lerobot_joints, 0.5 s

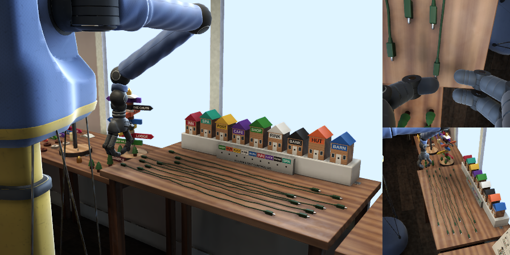R joints 90 19 -126 108 -53 -12 17, 616 -27 62, 1 4 -100, -93 36 0, 20, tips 0 -22 158, 15 20 160, -15 20 160. Torso joints 886. Base. Camera -1039 -843 649, 93 27 -25, 28 -96 0
{"j1.pos": 89.5, "j2.pos": 19.1, "j3.pos": -125.9, "j4.pos": 108.4, "j5.pos": -53.4, "j6.pos": -11.8, "j7.pos": 16.6, "grip.pos": 13, "thumb_x.pos": 0.0, "thumb_y.pos": -21.9, "thumb_z.pos": 158.5, "index_x.pos": 15.2, "index_y.pos": 20.0, "index_z.pos": 159.8, "middle_x.pos": -15.2, "middle_y.pos": 20.4, "middle_z.pos": 159.9, "t1.pos": 885.9, "forward.pos": 0.0, "left.pos": 0.0, "turn_left.pos": 0.0}

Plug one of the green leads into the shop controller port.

{"j1.pos": 87.0, "j2.pos": 21.6, "j3.pos": -123.9, "j4.pos": 106.5, "j5.pos": -54.7, "j6.pos": -12.6, "j7.pos": 13.9, "grip.pos": 13, "thumb_x.pos": 0.0, "thumb_y.pos": -21.8, "thumb_z.pos": 158.5, "index_x.pos": 15.2, "index_y.pos": 20.3, "index_z.pos": 160.0, "middle_x.pos": -15.2, "middle_y.pos": 20.1, "middle_z.pos": 160.0, "t1.pos": 886.0, "forward.pos": 0.0, "left.pos": 0.2, "turn_left.pos": 0.0}
